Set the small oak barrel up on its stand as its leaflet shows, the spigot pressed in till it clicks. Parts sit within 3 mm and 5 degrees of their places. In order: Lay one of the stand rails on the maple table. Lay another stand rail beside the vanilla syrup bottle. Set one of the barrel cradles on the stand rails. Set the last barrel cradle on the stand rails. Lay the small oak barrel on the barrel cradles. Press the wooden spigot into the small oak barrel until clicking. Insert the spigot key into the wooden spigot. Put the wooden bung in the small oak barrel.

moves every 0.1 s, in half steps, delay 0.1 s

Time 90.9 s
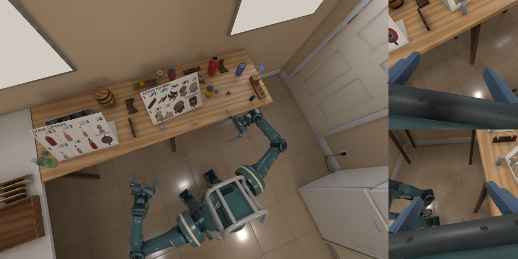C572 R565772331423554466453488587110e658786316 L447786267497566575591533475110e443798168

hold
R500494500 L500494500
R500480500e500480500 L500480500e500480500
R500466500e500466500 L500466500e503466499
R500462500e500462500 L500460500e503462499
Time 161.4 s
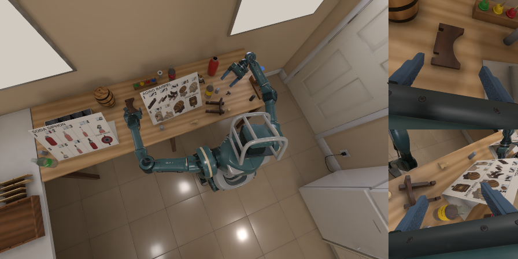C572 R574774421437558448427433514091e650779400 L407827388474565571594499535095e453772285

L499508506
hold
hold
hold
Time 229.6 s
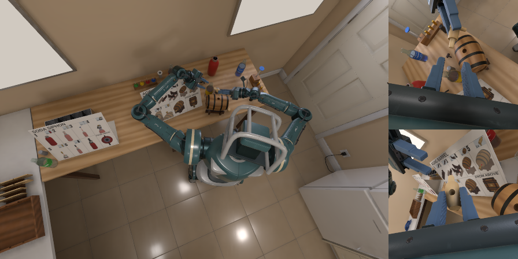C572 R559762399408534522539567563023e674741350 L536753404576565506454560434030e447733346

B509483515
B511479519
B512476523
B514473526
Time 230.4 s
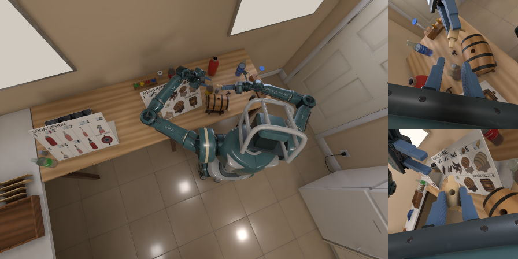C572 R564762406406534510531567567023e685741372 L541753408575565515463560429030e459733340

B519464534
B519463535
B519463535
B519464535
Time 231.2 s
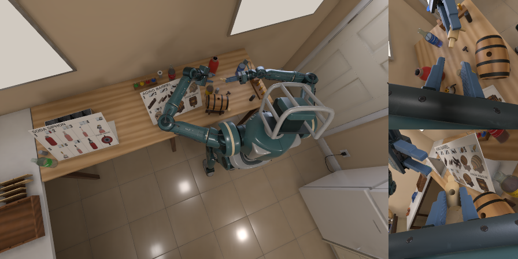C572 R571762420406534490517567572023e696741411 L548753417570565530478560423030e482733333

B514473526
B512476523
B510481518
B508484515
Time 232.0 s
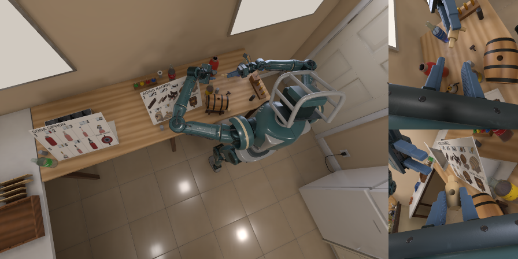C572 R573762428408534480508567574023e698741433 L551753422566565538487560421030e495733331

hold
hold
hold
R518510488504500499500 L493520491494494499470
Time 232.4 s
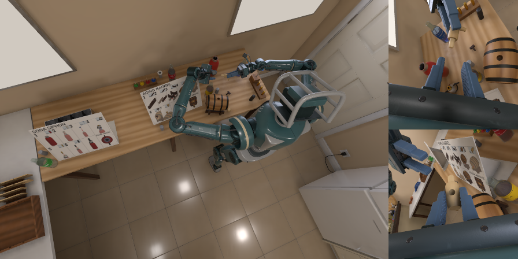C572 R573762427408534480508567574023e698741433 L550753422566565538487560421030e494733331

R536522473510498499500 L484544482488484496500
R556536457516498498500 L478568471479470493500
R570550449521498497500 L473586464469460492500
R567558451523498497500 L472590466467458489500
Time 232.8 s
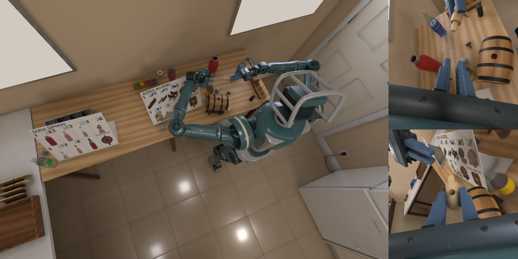C572 R582768421409537482509560580023e708737430 L547765417562567541503550413002e494735322

R559560452521496497500e548512476 L476586472467458489500
R555568451521496497500 L479592477467458491500
R555580453525496497500 L483598479465456491500
R550588456527496496500 L486600482465454489500
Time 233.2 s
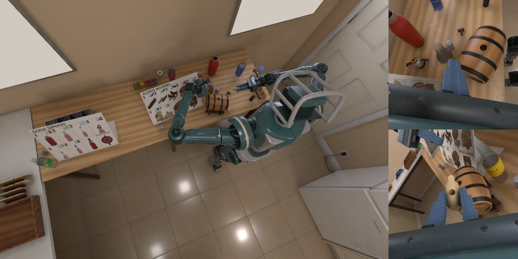C572 R595782410410541487508546588023e719746423 L542785411554573542535526410000e494738316

R542594461529496496500 L488598486465456489500e501510508
R526602469531496496500 L491580491473466492500
R513606480533496496500 L495552495482476496500
R495604493533496494500e491592446 L499530496490488499500
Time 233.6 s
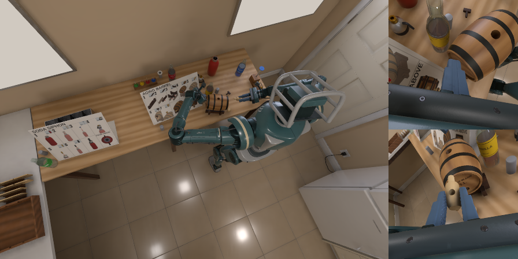C572 R603803403411546494507525597023e724763412 L539803409548579539561503421000e494740318

R477596507533496494500e477592448 L500510500496496499500
R472574512527496496500e471572460
R474546513518498498500e475548474
R484522510508500499500e484526488
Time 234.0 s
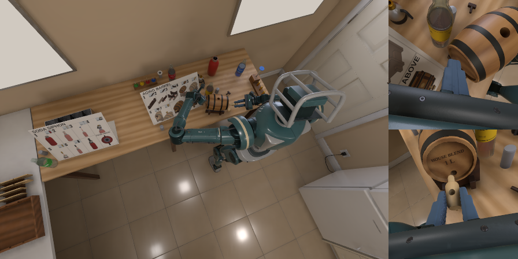C572 R599822404413549502504503600023e719778403 L539806409547579539564500423000e494740319

Re495510495
hold
hold
hold
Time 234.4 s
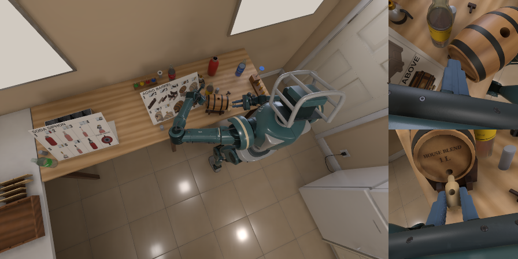C572 R597823405413549503504501600023e718780403 L539806409547580539564500423000e494741319

hold
R494500499502500498500 L500518498
R488502498 L501536496
R486502498502500498500 L501544494
R490502499e491514489 L501544496502498500500
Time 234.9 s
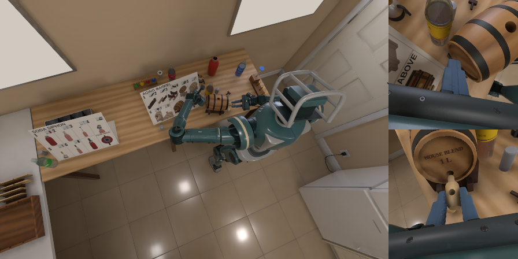C572 R595824405413550504504500600023e716781402 L539812408547579539564500423000e494743320

R490500499e494516487 L501544494
R490500499e491514491 L501542494
R490500501e491512493 L501538496
R488500500e491512493 L503534496
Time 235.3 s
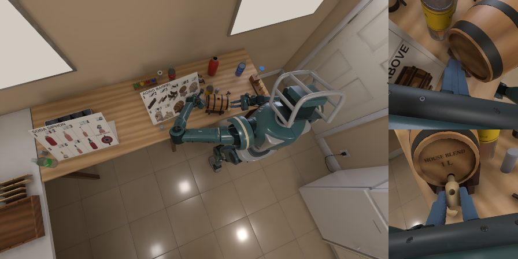C572 R594824405414550504504500600023e715784401 L540820407546579539564501423000e495745320

R482500500e483518490 L504520499
R476502501e478522487 L506510499
R482502502e483516492 L508504499
L510504499
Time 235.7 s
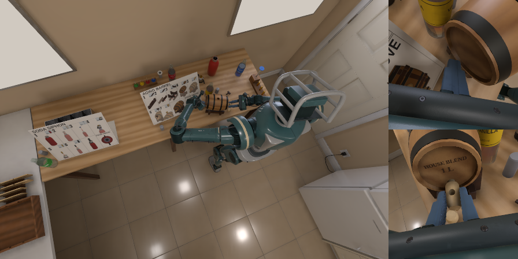C572 R589824405413550504504500600023e712787398 L541824407546579540564501423000e495747321

R500500500 L512504500
L510504499
hold
hold
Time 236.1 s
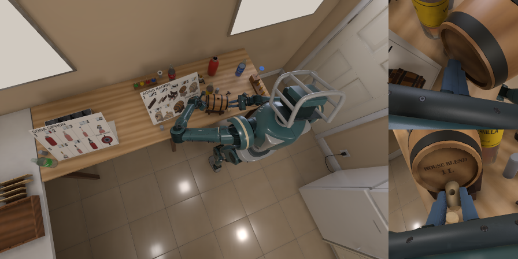C572 R589824405413550504505500600023e711788398 L543825407546579539564501423000e496748322

L500500500
hold
R498500500 L502500500
R494502499 L506502501502500498500
R488504500 L510502501
R486504500 L512502500
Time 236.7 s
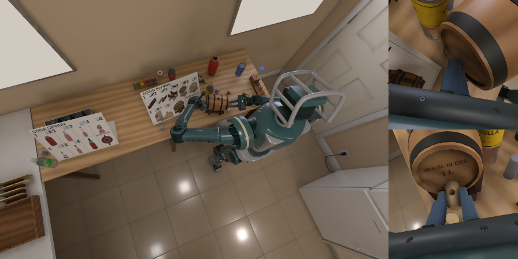C572 R588824405413550504505499600023e711788398 L543825407547579540564501424000e496748322

R482504502 L518504500
R478504501 L522506501
R474504500 L524506499
R476504501 L524506499
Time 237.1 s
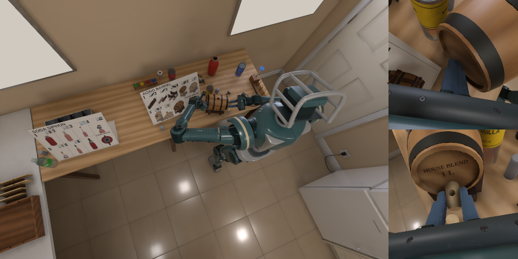C572 R588824405414551504505499600024e709789398 L544825407545579541565502424000e496748322

hold
hold
hold
R490500501 L518504498
R496498499 L512502500
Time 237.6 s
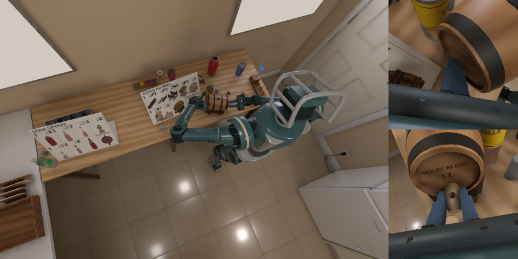C572 R587824405414551504505499600023e708789398 L544825407545579541565503424000e496748322

R502498500 L506500499
R508496499 L502500498
R508496499 L494498499
R506498499 L484496500
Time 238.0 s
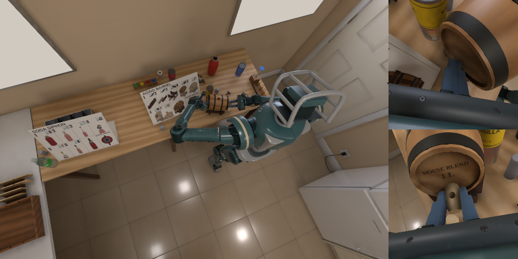C572 R588824405414551504505500600023e710789398 L543825407547579540564501423000e496748322

R506498499 L480496499
R506498499 L484496500
L490496501
R504500501
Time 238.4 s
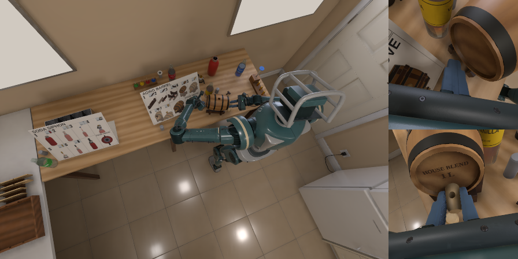C572 R589824405414551504505500600023e711789398 L540824407547579540564501423000e495747321

hold
hold
R502500500502500500519
hold
hold
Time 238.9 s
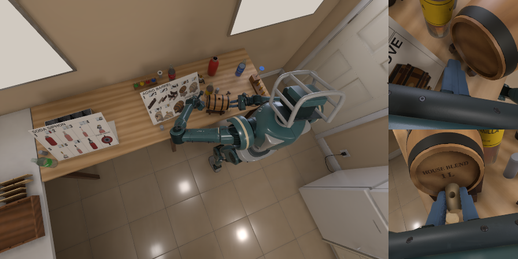C572 R589824405414550505505499600032e711789398 L540824407547579540564501423000e495747321

hold
hold
hold
R506490499 L500486500
R516476500 L496460499
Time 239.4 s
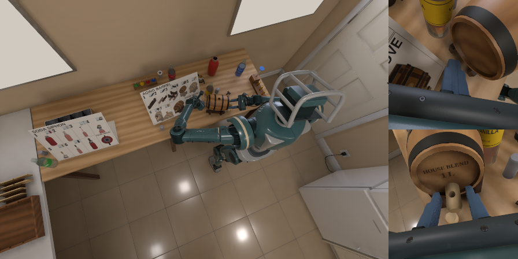C572 R589824405414550505505499600042e711788397 L540824407547579540564501423000e495747321

R524462499 L494440501
R531452498 L494434501
R524460499 L494434501
R512480500 L494434501
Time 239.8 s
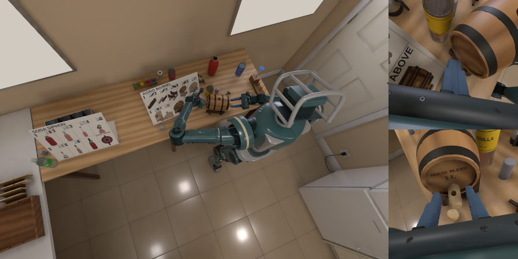C572 R595815405414550505505499600042e717784398 L539811407547579540564501423000e494742317

R502496500 L494450501
L498478500
hold
hold
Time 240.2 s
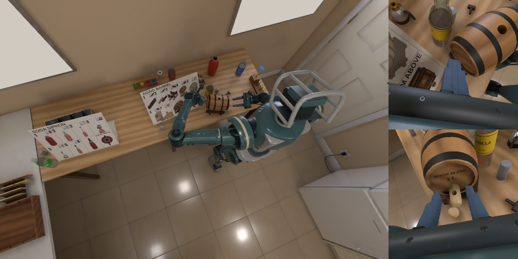C572 R596814405414550505505499600042e718783398 L538803407547579540564501423000e494740315

R510502497490508499506
R521504495478520495500e513506476
R531508494467532489500e517512462
R539512497459542486500e516516454
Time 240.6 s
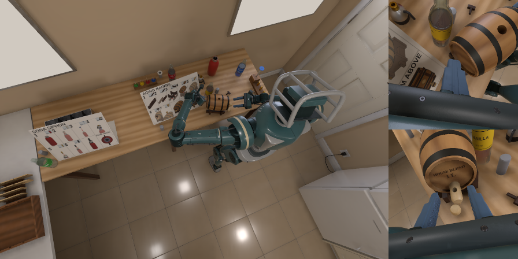C572 R598814404415552506511506599048e719784396 L538803407547579540564501423000e494740315

R538514503456546486500
R535514509456546486500
R531514512454546486500
R526516518454544486500
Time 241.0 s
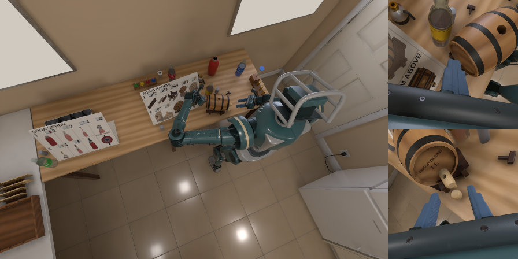C572 R606817405424564514544534583048e722787387 L538803407547579540564501423000e494740315

R521516523455544488500
R517516527456546486500
R512516530456546486500
R507514535456544486500e461516517
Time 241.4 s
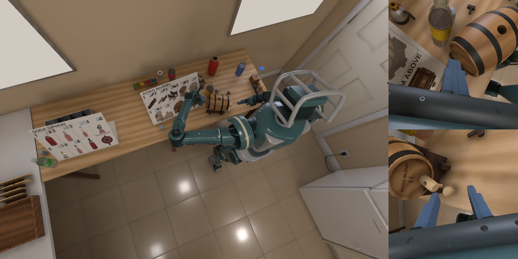C572 R611821410437577513573553543048e716793384 L538803407547579540564501423000e494740315

R505514539454544486500
R498514542456544486500
R494514544456544484500
R489514547456544484500
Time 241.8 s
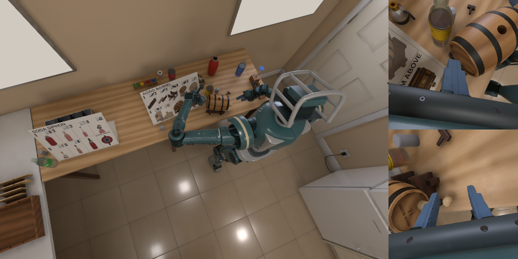C572 R612824418447585505585553502048e708795388 L538803407547579540564501423000e494740315

R485512548456544486500
R481512550456546486500
R475510553456546486500
R470508554456544486500
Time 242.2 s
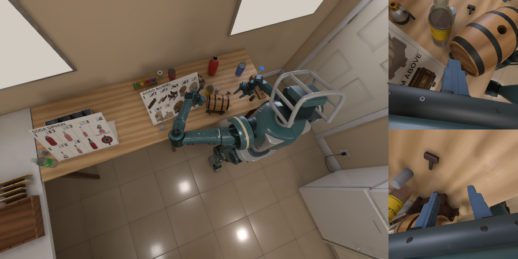C572 R609827428456589490583536457048e694797394 L538803407547579540564501423000e494740315

R467506552458542486500
R465506548461540487500
R472504539471532490500
R483502524483520494500
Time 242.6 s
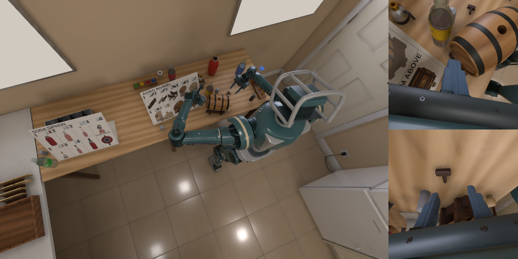C572 R601828441459587473564506423048e675793404 L538803407547579540564501423000e494740315

R492502511492508497500
hold
hold
R500500500
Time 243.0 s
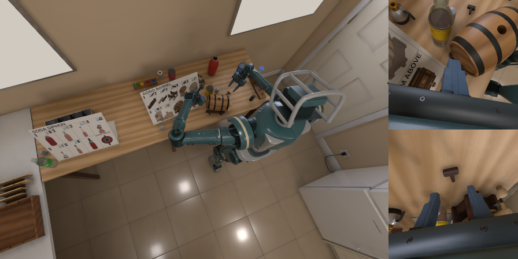C572 R599828443459586470559500420048e672792405 L538803407547579540564501423000e494740315

R500504500
R496524497502502498500
R493546493
R491554491
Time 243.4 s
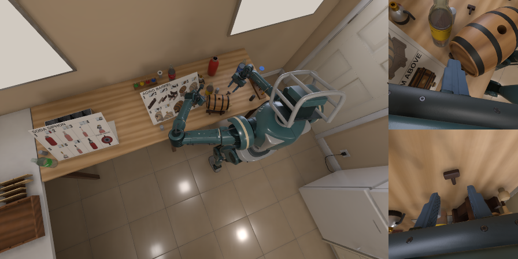C572 R598833442460587471559500419048e672793404 L538803407547579540564501423000e494740315

R493550493502502498500
R495538495
R497524495
R498510498
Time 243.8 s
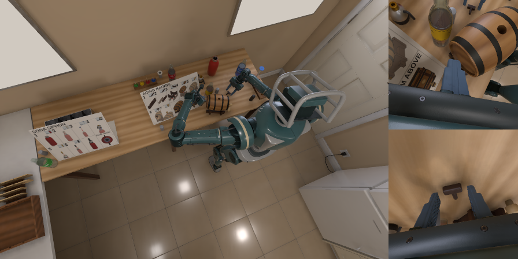C572 R597842441460587472558501419048e671794402 L538803407547579540564501423000e494740315

R500504500
hold
R500500500500500500496
hold
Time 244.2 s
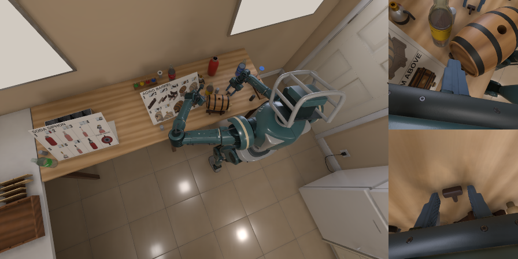C572 R597843441460587472558501419046e671794402 L538803407547579540564501423000e494740315

R500498500500500500496
R500500500500500500496
R500500500500500500496
R500500500500500500496
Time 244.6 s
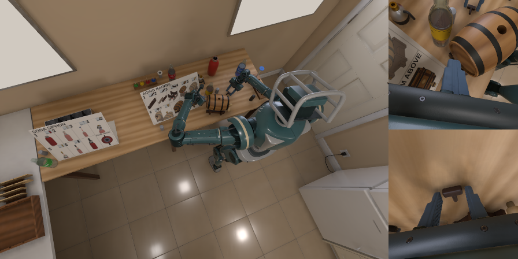C572 R597842441460587472558501419038e671794402 L538803407547579540564501423000e494740315

R500500500500500500496
R500500500500500500496
R500500500500500500496
R500500500500500500496
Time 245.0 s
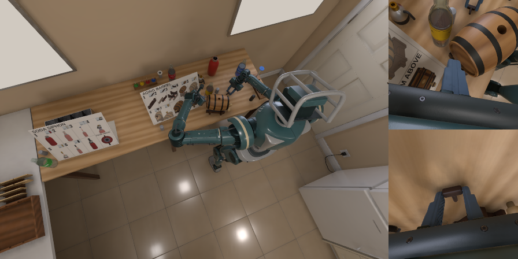C572 R597842441460587472558501419032e671794402 L538803407547579540564501423000e494740315

hold
R500500500500500500496
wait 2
R500488500
R500476500
R500462500e500500502
R503454496504496503500e504502499
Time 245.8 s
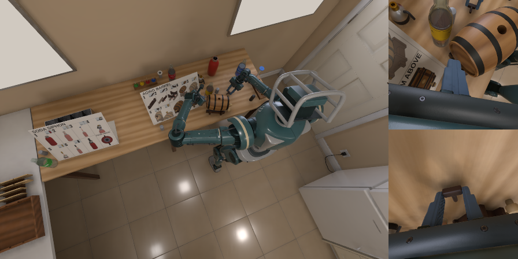C572 R597839441460587472558501419032e671794402 L538803407547579540564501423000e494740315

R517462478519480507500
R536476457537462511500
R540480445544454514500
R534476442546452514500
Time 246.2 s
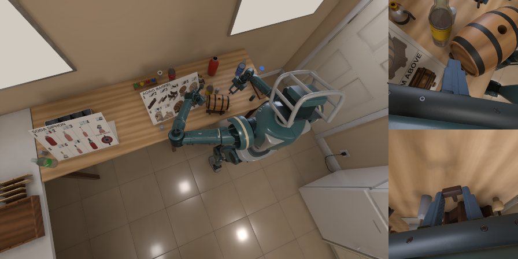C572 R601832436460589480569515429032e679796399 L538803407547578540564501423000e494740315

R528472445546452514500
R523468449544452514500
R517464452544452514500
R511462453546452514500
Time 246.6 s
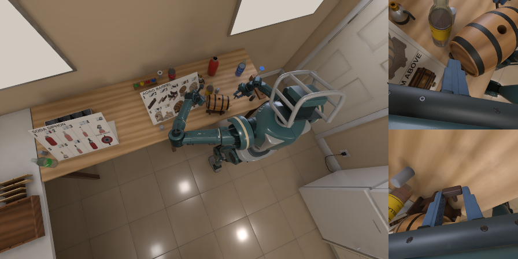C572 R608825423454589499586544474032e700797391 L538803407547578540564501423000e494740315

R506462454546452516500
R502462458546452516500
R495462461546452514500
R489464464546454514500
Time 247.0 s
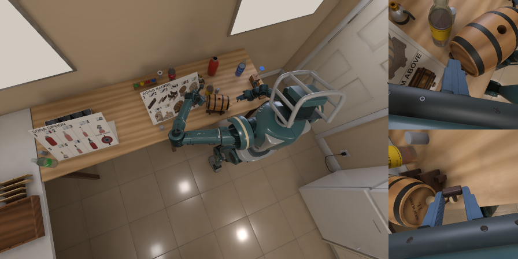C572 R609817413442581511581555523032e711793389 L538803407547578540564501423000e494740315

R484468468546454514500
R481474473546452514500
R475478478546452514500
R470482482546452514500
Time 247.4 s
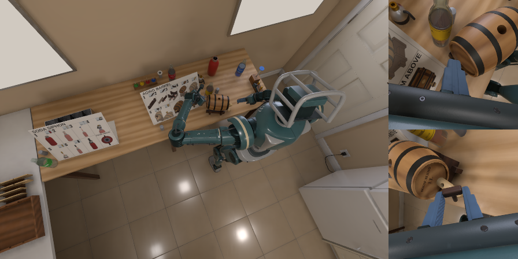C572 R606811407431571515563548562032e716790389 L538803407547579540564501423000e494740315

R466490485546452514500
R463498493546452514500
R460508499544454514500
R461514505541458514500
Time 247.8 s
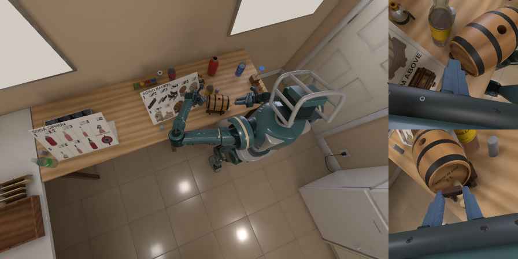C572 R597808404418557510526521594032e716786396 L538803407547579540564501423000e494740315

R469514506531468510500
R479512505519480507500
R490506503510490503500
hold
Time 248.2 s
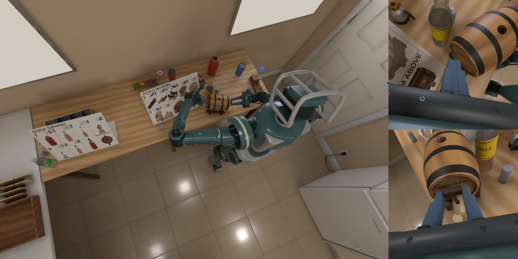C572 R591811405413550503505502600032e714784401 L538803407547579540564501423000e494740315

hold
R502504500500502500509
R502508500
R502508500
